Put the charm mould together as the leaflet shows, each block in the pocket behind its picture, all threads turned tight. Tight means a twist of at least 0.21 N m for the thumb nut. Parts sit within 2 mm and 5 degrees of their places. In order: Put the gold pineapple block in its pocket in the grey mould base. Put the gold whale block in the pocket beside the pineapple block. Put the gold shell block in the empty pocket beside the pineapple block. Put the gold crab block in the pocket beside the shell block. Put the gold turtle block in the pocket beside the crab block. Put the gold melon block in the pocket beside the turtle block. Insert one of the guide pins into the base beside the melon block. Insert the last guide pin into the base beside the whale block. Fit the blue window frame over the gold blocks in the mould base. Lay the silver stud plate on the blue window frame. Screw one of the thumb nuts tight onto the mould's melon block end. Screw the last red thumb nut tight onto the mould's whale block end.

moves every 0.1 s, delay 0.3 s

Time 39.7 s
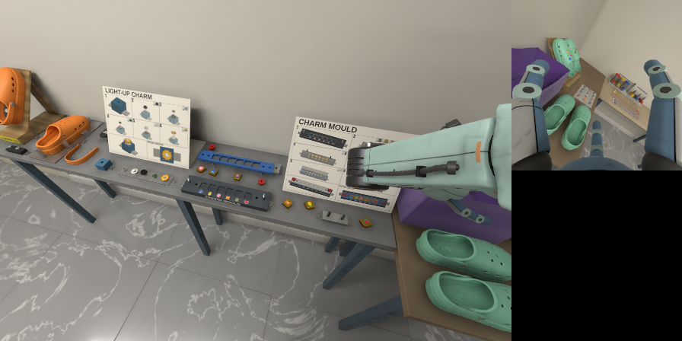C549 R614581314600506493493494400142t500418647i571541647m429541647e553516257

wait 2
B500503500
B501506500
B502508500
B502510500
B503513500
B503515500
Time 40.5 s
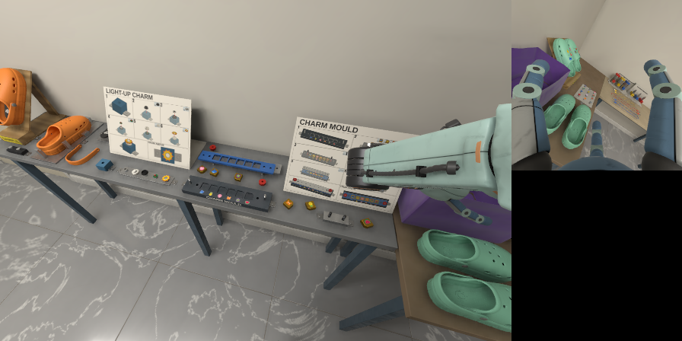C549 R614581314600507493493494400142t500418647i571541647m429541647e553516257

B503517500
B504520500
B504522500
B505524499
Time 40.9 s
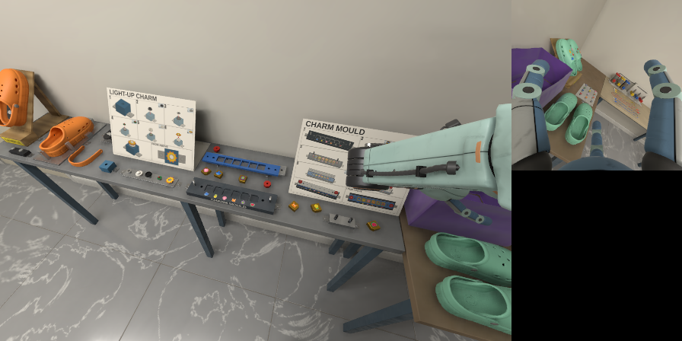C549 R614581314600507493493494400142t500418647i571541647m429541647e554516257

B505526499
B505528500
B506530500
B506532500
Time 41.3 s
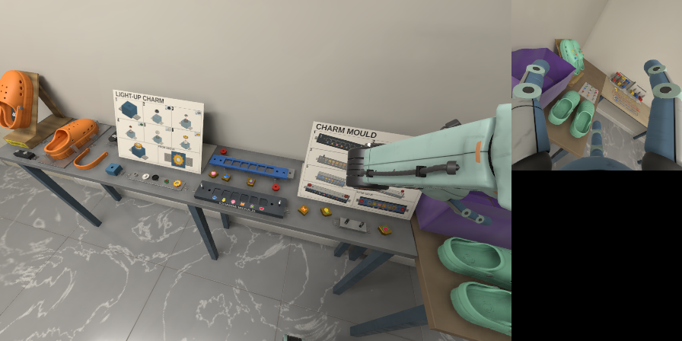C549 R614581314600507493493494400142t500418647i571541647m429541647e554516256

B506533500
B507535500
B507536500
B507537499
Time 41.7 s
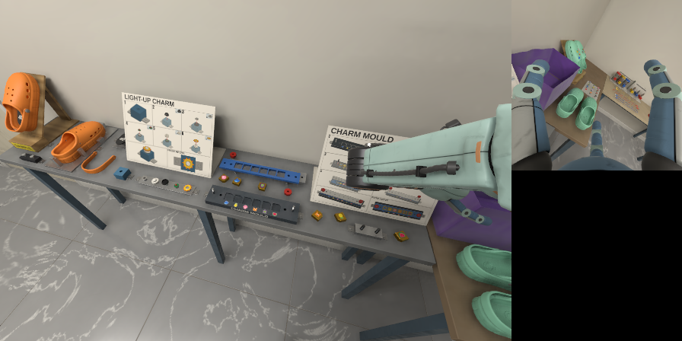C549 R614581314600507493493494400142t500418647i571541647m429541647e555516256

B507537499
B508538500
B508539500
B508540500
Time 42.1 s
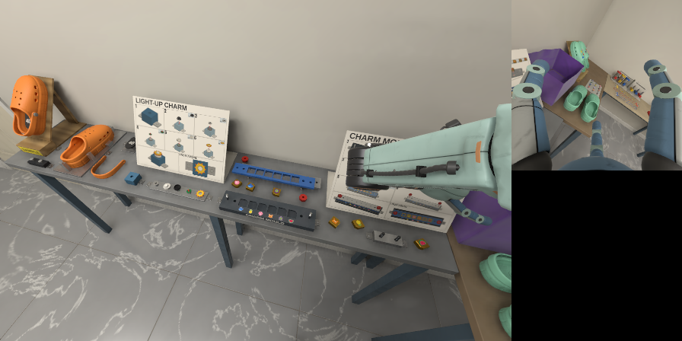C549 R614581314600506493493494400142t500418647i571541647m429541647e555516256

B507539500
B507539500
B508539499
B508540499
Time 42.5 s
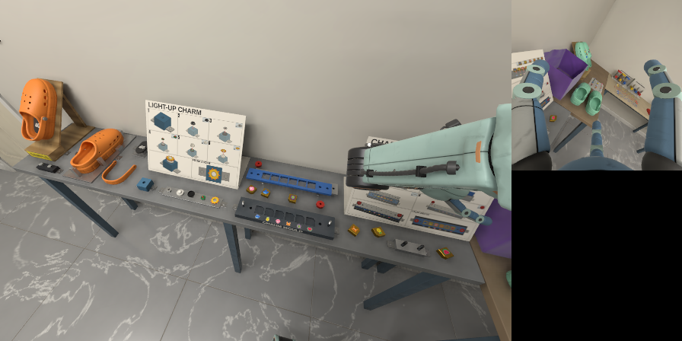C549 R614581314600506493493494400142t500418647i571541647m429541647e555516256

B507539500
B507538500
B507536500
B507536500
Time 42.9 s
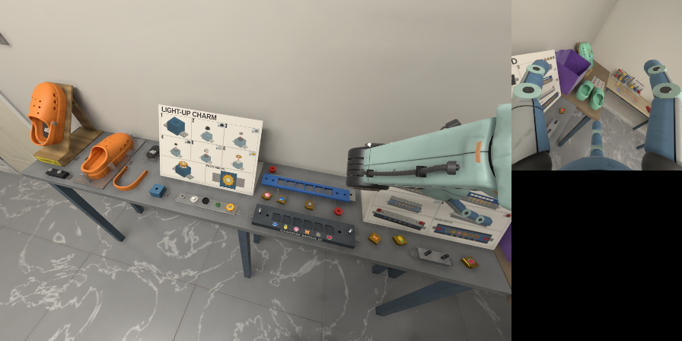C549 R614581314600507493493494400142t500418647i571541647m429541647e555516256

B507535500
B507534499
B507533499
B506531500
